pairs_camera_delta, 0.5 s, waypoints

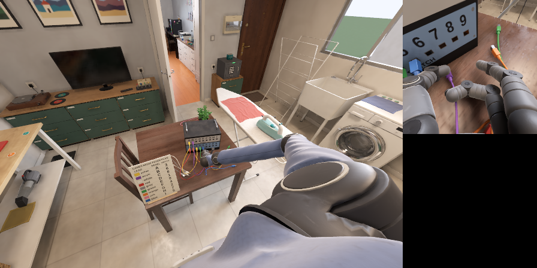R 100 177 1208, 27 -4 96, 88 43 -23, 30, tips 0 -54 172, 15 22 178, -15 -25 119. Base. Camera 1737, 0 -72 -69

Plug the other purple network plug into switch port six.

position x=-1 y=+3 z=+3 rotation rx=+0.0 ry=+0.1 rz=-1.0 grip=+5 thumb thumb_x=+0 thumb_y=-7 thumb_z=-2 index index_x=+0 index_y=+0 index_z=+0 middle middle_x=+0 middle_y=+0 middle_z=+0 | base forward=+0 left=+0 turn_left=+0.0
